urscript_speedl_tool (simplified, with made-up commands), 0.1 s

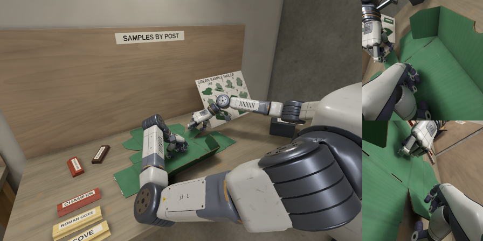R 58 485 880, -30 92 24, -91 -20 -37, 28, tips 17 17 106, 16 77 108, 6 44 74, -10 41 66, -21 39 59. L -40 512 689, -3 100 0, -77 -2 -64, 24, tips 13 -20 106, 17 -74 105, 6 -44 73, -10 -41 65, -21 -39 58. Base. Camera 508, -2 43 90, 100 5 0

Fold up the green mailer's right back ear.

right: speedl(in_tool([0.029, 0.031, 0.049, 0.12, 0.00, 0.02]), a=5)
right: rq_move(180)
right: set_thumb([0.000, 0.000, 0.000])
right: set_index([0.000, 0.000, 0.000])
right: set_middle([0.000, 0.000, 0.000])
right: set_ring([0.000, 0.000, 0.000])
right: set_little([0.000, 0.000, 0.000])
left: speedl(in_tool([0.000, 0.000, 0.000, 0.00, 0.00, 0.00]), a=5)
left: rq_move(183)
left: set_thumb([0.000, 0.000, 0.000])
left: set_index([0.000, 0.000, 0.000])
left: set_middle([0.000, 0.000, 0.000])
left: set_ring([0.000, 0.000, 0.000])
left: set_little([0.000, 0.000, 0.000])
set_base([0.000, 0.000, 0.00])
